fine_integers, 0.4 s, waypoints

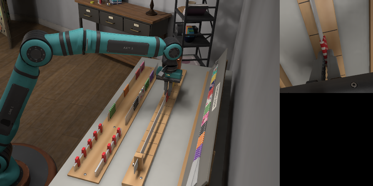R 620 605 62, 0 0 -100, -95 -33 0, 6. Camera 1203 -444 799, -49 69 -53, 81 59 2
61995,60463,6165,-25572,18215,-23,565

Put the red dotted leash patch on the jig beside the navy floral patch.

61969,60515,5975,-25588,18223,-27,3042
